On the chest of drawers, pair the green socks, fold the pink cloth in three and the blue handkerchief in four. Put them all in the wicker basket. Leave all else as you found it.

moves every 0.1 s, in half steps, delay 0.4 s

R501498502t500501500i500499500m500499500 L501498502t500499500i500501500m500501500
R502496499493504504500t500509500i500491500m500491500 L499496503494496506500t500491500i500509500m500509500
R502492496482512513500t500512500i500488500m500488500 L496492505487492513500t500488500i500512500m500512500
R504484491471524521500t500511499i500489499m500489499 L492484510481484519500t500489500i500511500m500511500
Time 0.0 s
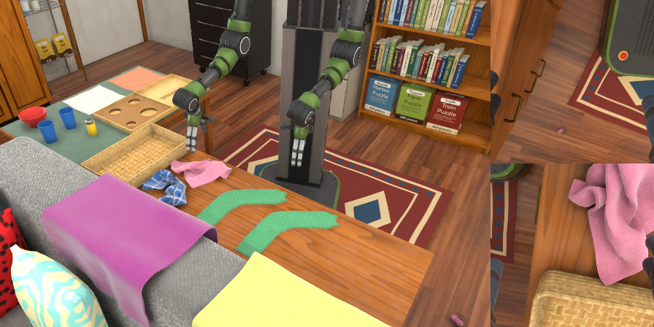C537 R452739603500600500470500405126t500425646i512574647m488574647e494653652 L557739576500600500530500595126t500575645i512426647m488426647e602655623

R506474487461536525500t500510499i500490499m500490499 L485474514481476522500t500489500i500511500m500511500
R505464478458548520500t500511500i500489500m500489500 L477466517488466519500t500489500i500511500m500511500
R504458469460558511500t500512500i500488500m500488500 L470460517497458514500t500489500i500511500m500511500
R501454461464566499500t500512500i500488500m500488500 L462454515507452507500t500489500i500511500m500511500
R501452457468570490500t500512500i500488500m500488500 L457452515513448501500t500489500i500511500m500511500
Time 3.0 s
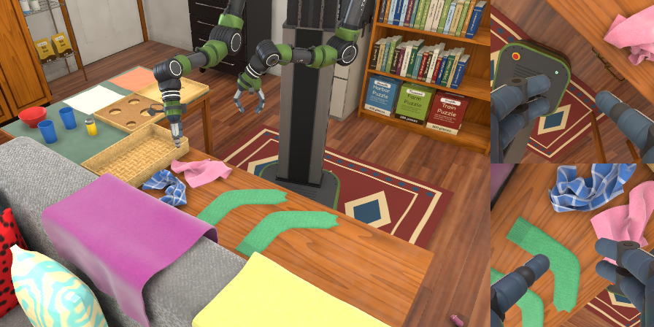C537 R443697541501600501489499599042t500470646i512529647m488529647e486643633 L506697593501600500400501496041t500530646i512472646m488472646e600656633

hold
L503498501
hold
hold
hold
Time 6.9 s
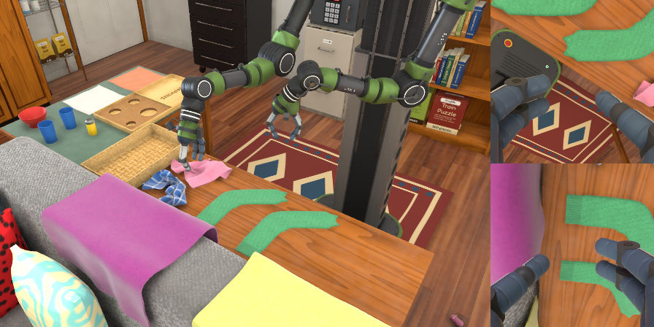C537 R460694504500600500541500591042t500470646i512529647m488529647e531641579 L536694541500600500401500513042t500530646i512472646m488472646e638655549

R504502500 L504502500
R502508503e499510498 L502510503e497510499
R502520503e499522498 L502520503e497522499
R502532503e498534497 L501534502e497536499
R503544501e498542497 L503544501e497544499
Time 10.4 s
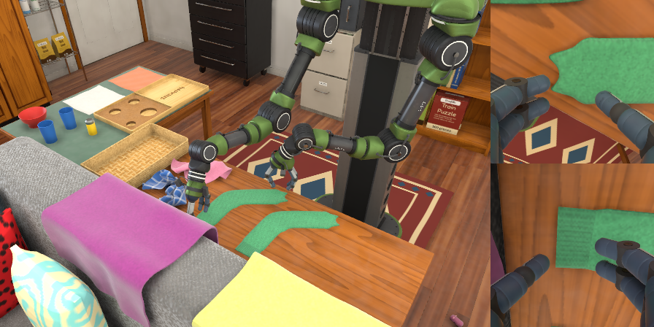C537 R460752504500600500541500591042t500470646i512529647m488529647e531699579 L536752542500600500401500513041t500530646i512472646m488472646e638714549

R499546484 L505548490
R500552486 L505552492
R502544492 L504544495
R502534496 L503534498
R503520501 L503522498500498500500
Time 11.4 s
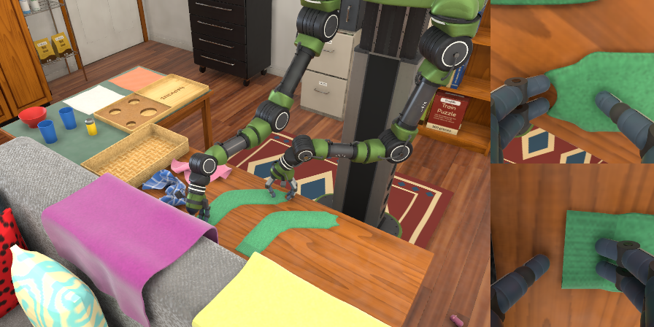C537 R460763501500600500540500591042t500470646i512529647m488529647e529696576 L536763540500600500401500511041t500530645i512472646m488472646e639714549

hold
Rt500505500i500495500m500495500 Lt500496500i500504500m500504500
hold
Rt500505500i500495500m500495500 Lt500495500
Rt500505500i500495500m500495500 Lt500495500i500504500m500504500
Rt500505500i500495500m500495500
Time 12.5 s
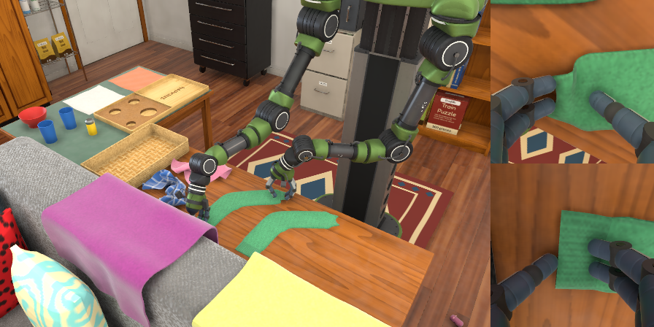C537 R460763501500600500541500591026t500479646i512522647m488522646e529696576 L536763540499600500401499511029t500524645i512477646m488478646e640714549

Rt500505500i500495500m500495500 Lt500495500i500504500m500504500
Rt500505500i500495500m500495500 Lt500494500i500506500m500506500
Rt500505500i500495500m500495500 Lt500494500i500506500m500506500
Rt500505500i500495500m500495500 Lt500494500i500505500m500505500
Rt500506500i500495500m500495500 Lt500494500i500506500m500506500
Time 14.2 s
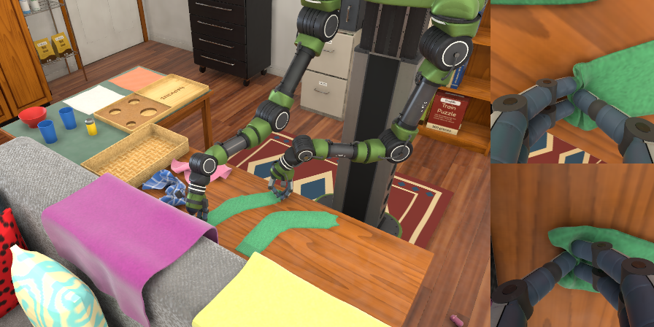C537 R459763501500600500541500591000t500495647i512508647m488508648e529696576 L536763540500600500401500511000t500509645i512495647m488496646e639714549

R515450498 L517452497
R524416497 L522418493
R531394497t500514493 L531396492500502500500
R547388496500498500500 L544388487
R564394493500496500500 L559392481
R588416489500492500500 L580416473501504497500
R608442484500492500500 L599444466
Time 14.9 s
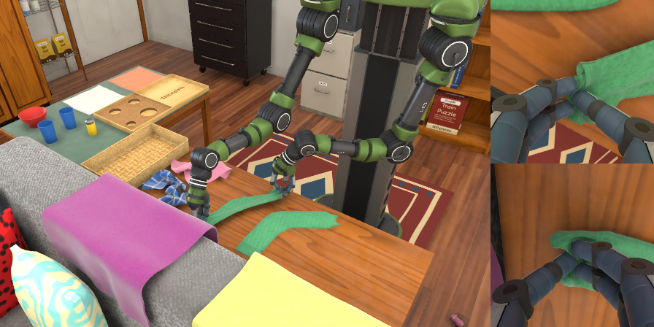C537 R462755501500600500541500591000t500495647i512508647m488508648e531698577 L538755539500600500401500511000t500508645i512496647m488496646e640714549

R622474480498490501500 L612476460501506497500
R624498471493490504500 L614500452
R608530458483492511500 L598532442
R585560444474496514500 L578558432
R563582434466498517500 L557580426
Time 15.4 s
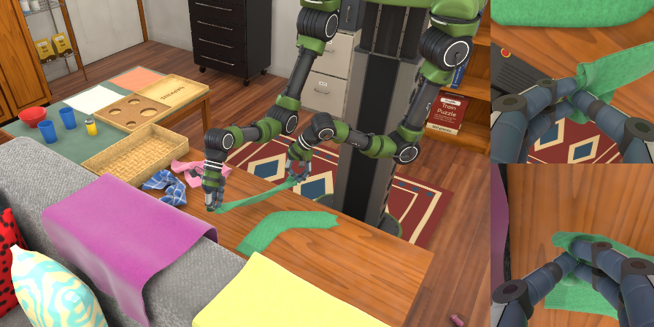C537 R478737499499600499538501593000t500495647i512508647m488508647e538702579 L553737534500600500401500513000t500508645i512496647m488496646e646715549

R548592430463498516500 L543590423
R540588432463498516500 L537590427
R533580436466500514500 L534580434
R527566450473500513500 L530566446
R520550461479500508500 L522548460498502501500
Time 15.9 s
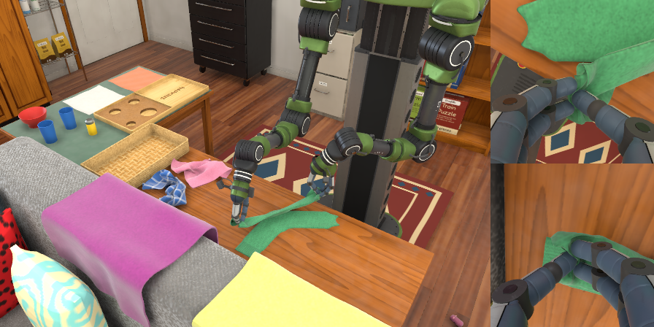C537 R498748486490598482532521592000t500495647i512508647m488507647e553710586 L572748519501600501401500515000t500508645i512496647m488496646e663717553

R512530478487500506500 L513530475
R507514489
hold
hold
hold
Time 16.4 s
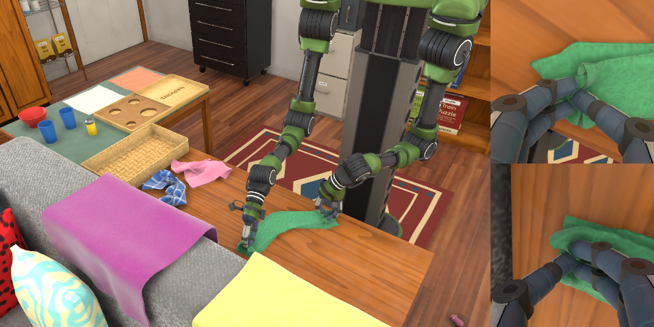C537 R503762475483592465530539587000t500495647i512508647m488507647e557711587 L577762507500600501401500515000t500508645i512496647m488496646e664717554

hold
hold
L499498503
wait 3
L500500500t500489495
Rt500507496i500495497m500495497 Lt500495497i500502498m500502498
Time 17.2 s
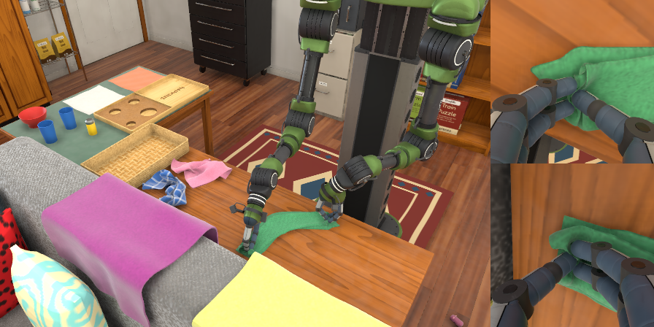C537 R503762474482591463530540587000t500495647i512508647m488507647e557711587 L577762507500600500401500515000t500508645i512496647m488496646e664717554

Rt500493498i500505499m500506499 Lt500505500i500492500m500491500
Rt500484499i500512499m500513499 Lt500513500i500485500m500485500
R501500502t500482500i500514500m500514500 Lt500514501i500484500m500484501
Rt500488501m500514501 Li500490500m500490500
Rt500495500i500508501m500511501 Lt500504500m500496500
Rt500499500i500506501m500510501 Lt500501500m500499500
R501500502i500506502m500509502 L501496502
R502480503495500503500i500505501 L501474502
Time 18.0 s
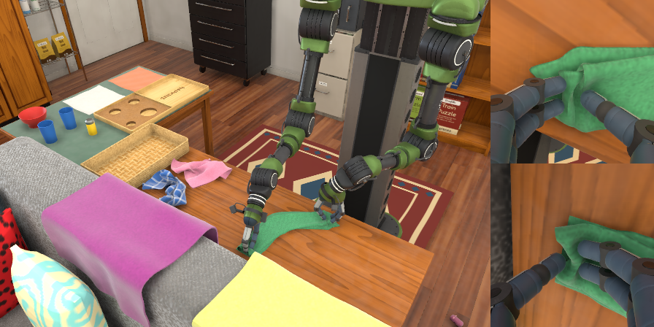C537 R503762474482591463530541586016t500482645i512516646m488515645e557711587 L577762507500600500401500515018t500519645i512483646m488483646e664717554

R504454507490498504500i500505501m500508502 L502448499500498500500
R512426519495496503500i500503501m500506502 L511424484500494500500
R523410533504492502500i500499500m500499500 L524414466500490500500
R540422555516486499500i500497500m500495500 L542430440500482500500
R555446576527480497500m500494500 L556454417500476500500
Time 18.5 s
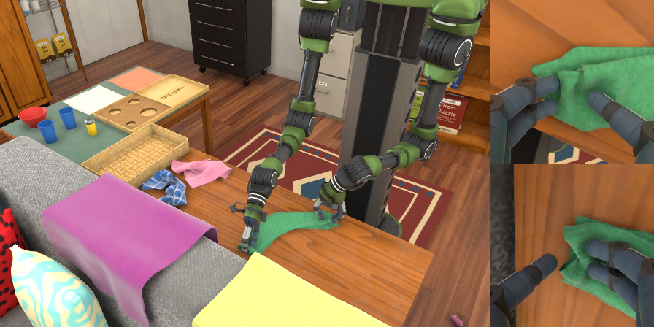C537 R503761474482591463529541586028t500477646i512522647m488522646e557711587 L577761507500600500401500515026t500522645i512479646m488479646e664717554

R566468589530476495500i500497500m500496500 L566478402499472498500
R570480595528474496500 L568490395499470498500
R571486597526472496500 L572496393499470498500
R572488599524472497500 L572498393499470498500
R572488599523472495500 L572496393499470498500
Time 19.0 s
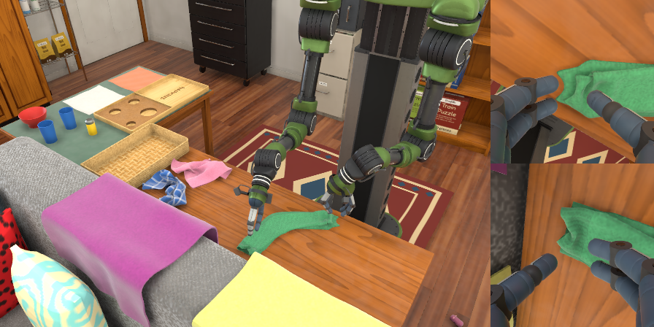C537 R510746484484593468521535591028t500477646i512522647m488523647e561714596 L584747496500600501400500504026t500522645i512479646m488479646e661717552

R572488599523472495500 L572498393497470499500
R572490599522472493500 L572496393497468499500
R571490597522472493500 L570498394497470499500
R569488594521474492500 L568494398499470498500
R562486586519474493500 L563492408499474498500
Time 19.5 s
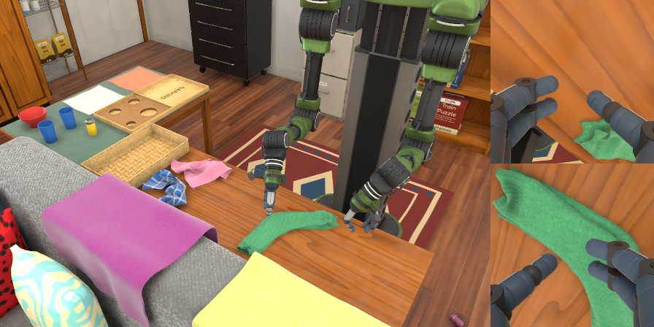C537 R524743502490598481505520598027t500477646i512521647m488522647e566716605 L597746476500600501401500485026t500522645i512479646m488479646e658716547

R553484573517478494500 L553490424500478500500
R542484559513482494500 L541488441498482501500
R526488538 L524490463
L511494484
L504498495499498498500
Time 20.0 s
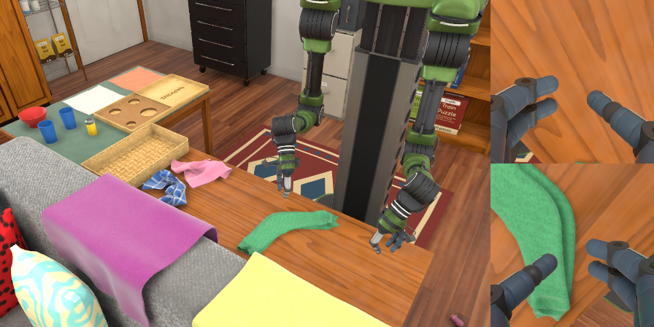C537 R539741524498600495485505599027t500477646i512521647m488522647e572717618 L613745452500600501407500462026t500522645i512479646m488479646e656715535

R501500502502500499500
hold
hold
B500498500
B500491500
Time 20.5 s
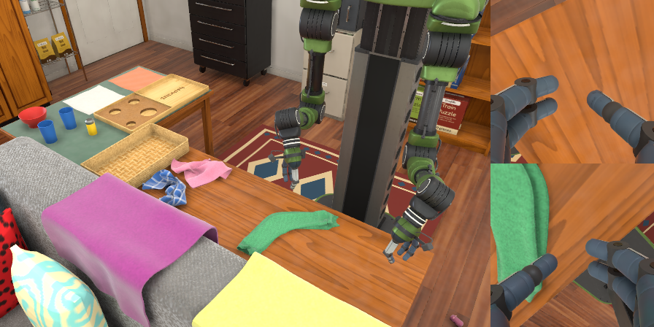C537 R544739530500600499479501598027t500477646i512521647m488522647e573717620 L617744445500600500410500456026t500522645i512479646m488479646e655714532

B500481500
B500472500
B499463499
B499454499
B500447499
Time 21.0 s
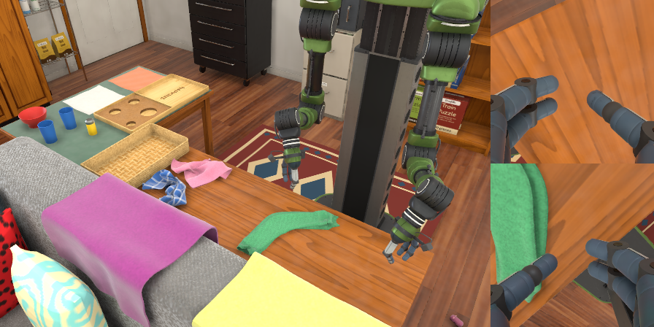C537 R543739531500600500479500598027t500477646i512521647m488522647e572717621 L616744446500600500410500456026t500522645i512479646m488479646e654714533

B500441500
B499436500
B499433499
B500431499
B500429499
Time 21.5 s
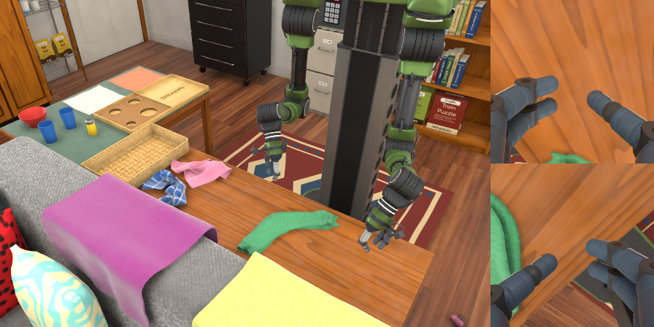C537 R526739544500600500479500598027t500477646i512521647m488522647e555717633 L599744459500600500410500456026t500522645i512479646m488479646e637714545

B499429500
L499498503 B499432499
B499436499
B500440499
B500446500
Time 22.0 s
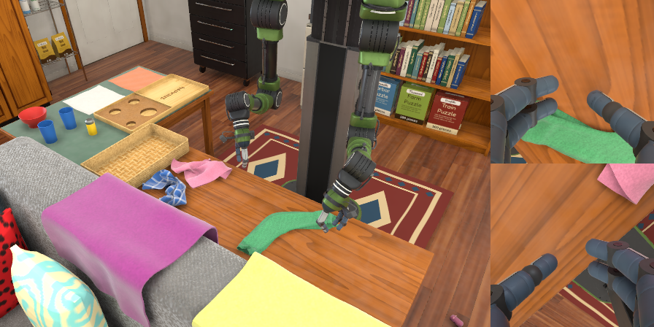C537 R497739565500600500479500598027t500477646i512521647m488522647e526717654 L569744480500600500410500456026t500522645i512479646m488479646e608714566

B500453500
B499461500
B499469499
B500479499
B500489500
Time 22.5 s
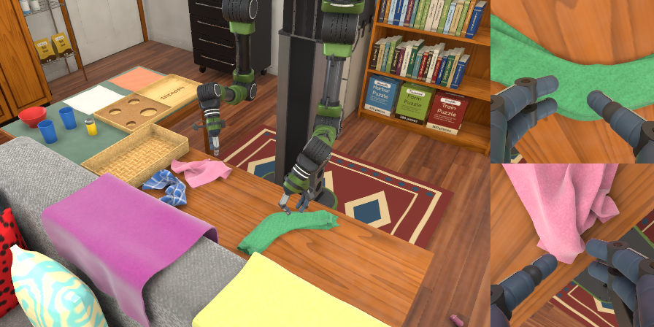C537 R469739585500600500480500598027t500477646i512521647m488522647e500717674 L542743500500600500410500457026t500522645i512479646m488479646e581714586

hold
hold
hold
hold
hold
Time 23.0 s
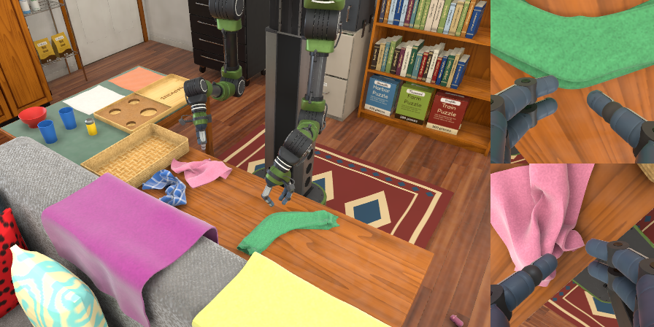C537 R457739594501600500480500598027t500477646i512521647m488522647e488717683 L530744509500600500410500457026t500522645i512479646m488479646e570714595

L503518498t500504500i500495500m500495500
L507540493t500510500i500490500m500490500
L511560488
L510566486
L510568489
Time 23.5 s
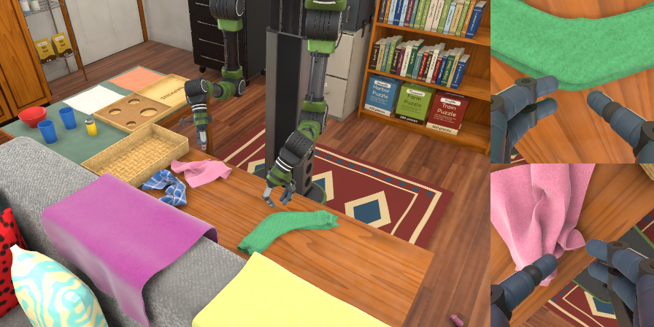C537 R458739594500600500480500598027t500477646i512521647m488522647e488717683 L530744509500600500410500457026t500522645i512479646m488479646e570714595

L507564493
L505554497
L502540499
L501524502
hold
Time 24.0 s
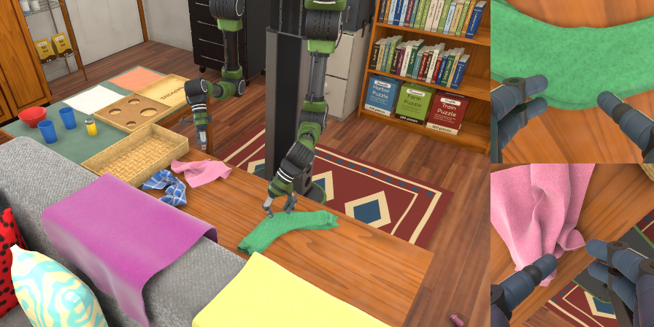C537 R458739594500600500480500598027t500477646i512521647m488522647e488717683 L532755506500600500410500457046t500532645i512469647m488470647e570715596

hold
hold
Lt500496500i500504500m500504500
L501502502t500495500
Li500504500m500504500
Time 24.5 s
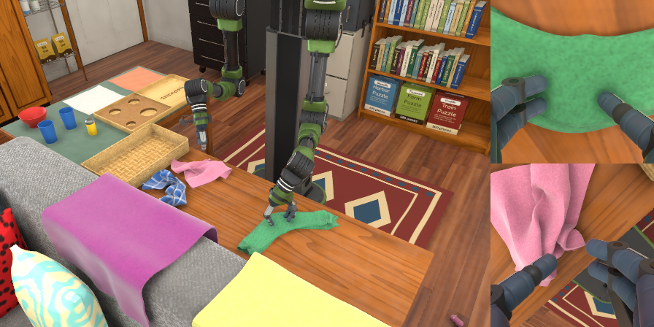C537 R458739594500600500480500598027t500477646i512521647m488522647e488717683 L533763506500600500410500457046t500532645i512469646m488469646e571715596

Lt500495500i500504500m500504500
Lt500495500i500504500m500504500
Lt500495500i500504500m500504500
Lt500495500i500504500m500504500
Lt500495500i500504500m500504500
Lt500495500i500504500m500504500
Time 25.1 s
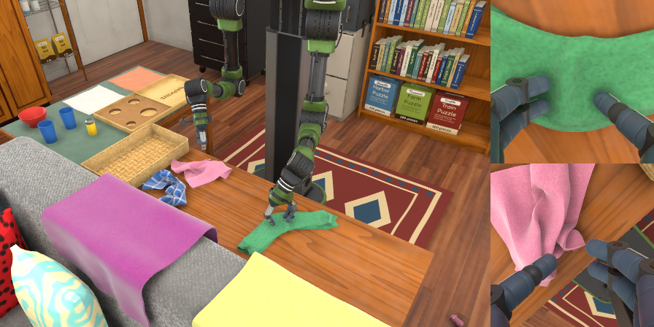C537 R458739594500600500480500598027t500477646i512521647m488522647e488717683 L533763506500600500410500457036t500527645i512473646m488473646e571715596

Lt500495500i500504500m500504500
Lt500495500i500504500m500504500
Lt500495500i500504501m500504501
Lt500495500i500504501m500504501
Lt500495500i500504500m500504500
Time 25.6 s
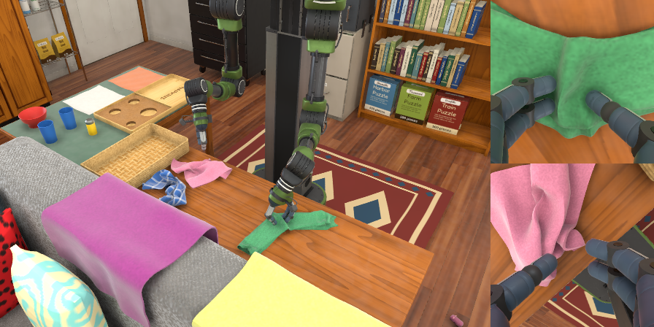C537 R458739594500600500480500598027t500477646i512521647m488522647e488717683 L533763506500600500410500457024t500520645i512478646m488478646e571715596

Lt500495500i500506500m500505500
Lt500495500m500505500
Lt500494500i500505500m500505500
Lt500494500i500505500m500505500
Lt500494500i500506500m500506500
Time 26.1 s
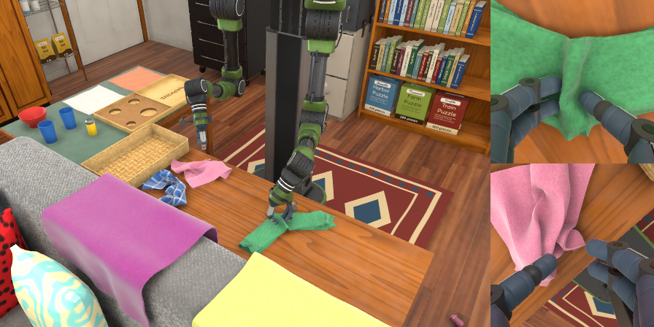C537 R458739594500600500480500598027t500477646i512521647m488522647e488717683 L533763506500600500410500457014t500514646i512483647m488482647e571715596

Lt500497499i500506500m500506500
Li500507499m500507499
Lt500494497i500504498m500504498
Lt500489496i500506497m500506497
Lt500485494i500509496m500509496
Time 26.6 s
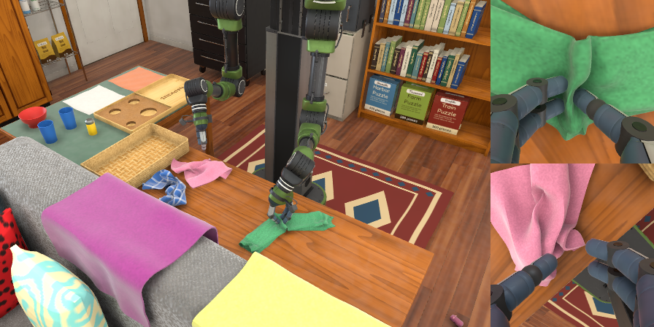C537 R458739594500600500480500598027t500477646i512521647m488522647e488717683 L533763506500600500410500457004t500509647i512488648m488487648e571715596

Lt500485493i500510496m500510496
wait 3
L503478501497506502500
L506448498494514502500
L508412495489524502500
L508386495488532503500
L510372494485536502500
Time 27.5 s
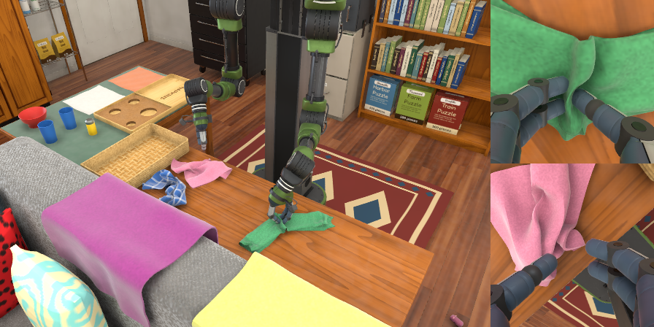C537 R458739594500600500480500598027t500477646i512521647m488522647e488717683 L533763505500600500410500457002t500507646i512489647m488488647e571715596

L512366493483536503500
L515364490482538502500
L520366487478540499500m500510496
L530376476469546496500
L542390466461550494500i500511496
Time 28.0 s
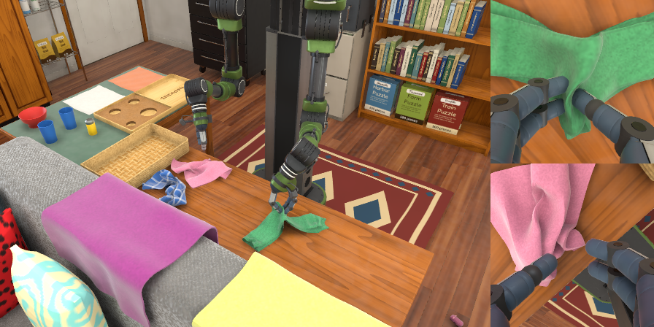C537 R458739594500600500480500598027t500477646i512521647m488522647e488717683 L534743504497600491403495475001t500507646i512489647m488488647e571714593

L554416454453552489500
L559438448448550485500
L563460446446546482500
L559472448448540481500
L552482455456534483500
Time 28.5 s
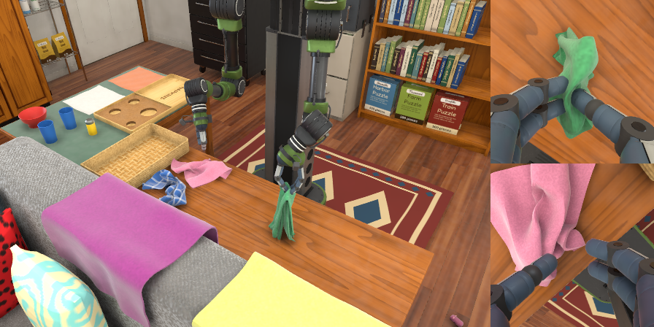C537 R458739594500600500480500598027t500477646i512521647m488522647e488717683 L539719500493597475400494504001t500507646i512489647m488489647e571712585

L540488465464526485500
L525492479477516491500
hold
L503496498
hold
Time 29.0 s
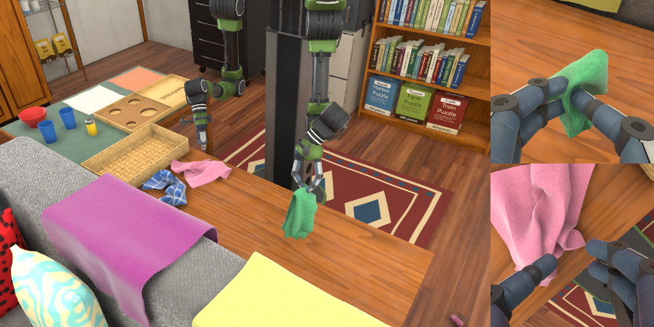C537 R458739594500600500480500598027t500477646i512521647m488522647e488717683 L551710488490582444407513535001t500506646i512489647m488489647e575711583

hold
hold
hold
hold
hold
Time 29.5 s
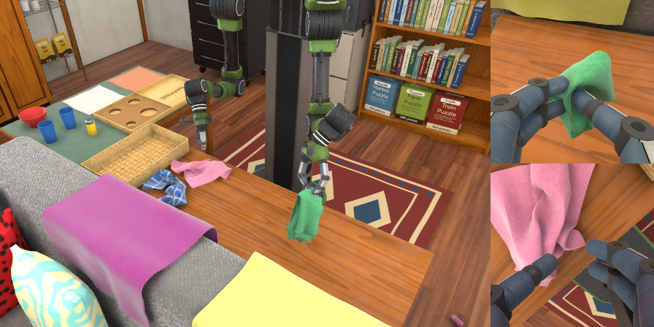C537 R458739594500600500480500598027t500477646i512521647m488522647e488717683 L554709484489577437411521540000t500506646i512489647m488489647e576711584

hold
hold
hold
hold
hold
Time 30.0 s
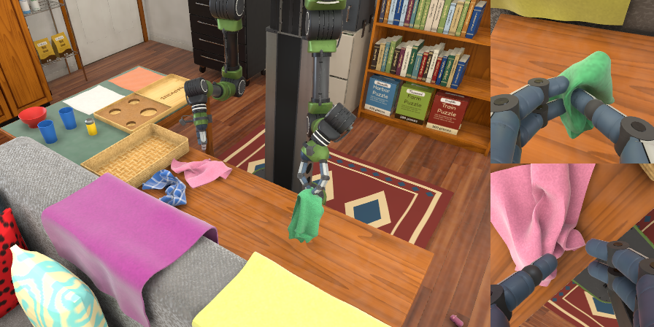C537 R458739594500600500480500598027t500477646i512521647m488522647e488717683 L554709484489577437411520540000t500506646i512489647m488489647e576711584

hold
hold
hold
hold
hold
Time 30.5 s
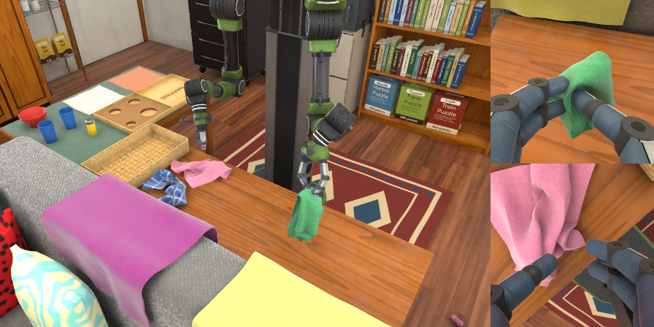C537 R458739594500600500480500598027t500477646i512521647m488522647e488717683 L554709484489577437411520540000t500506646i512489647m488489647e576711584

hold
hold
hold
hold
hold
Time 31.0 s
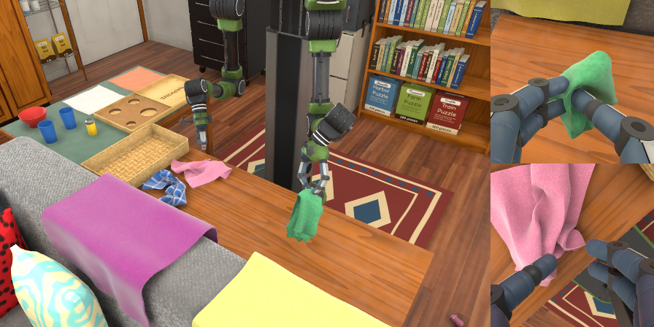C537 R458739594500600500480500598027t500477646i512521647m488522647e488717683 L554709484489577437411520540000t500506646i512489647m488489647e576711584

hold
hold
L519498485494500499500
L542498466490500495500
L569498444487500491500
